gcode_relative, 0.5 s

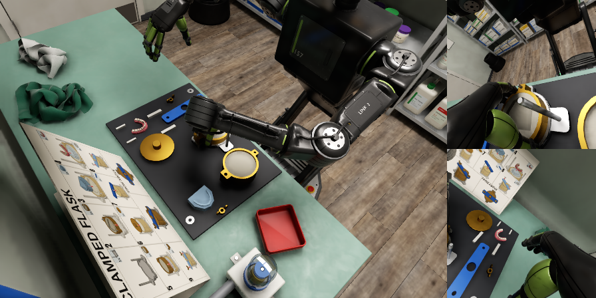R 448 -247 1096, 0 0 -100, 100 0 0, 96, tips 15 -12 123, 21 106 124, 4 106 125, -13 107 122, -28 104 102. L 456 -38 938, 3 -9 -100, 86 52 -2, 95, tips 16 -2 126, 21 -112 120, 4 -112 123, -12 -107 121, -28 -104 102. Base. Camera 815 365 1618, -41 -40 -82, -76 64 7

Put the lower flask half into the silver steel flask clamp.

T1 M100 (ring) 0.0 -3.9 0.5
T1 M100 (little) 0.0 -1.0 0.5
T2 G91 G1 X0.2 Y-1.5 Z-1.9 A1.3 B-0.1 C0.1 S79.5
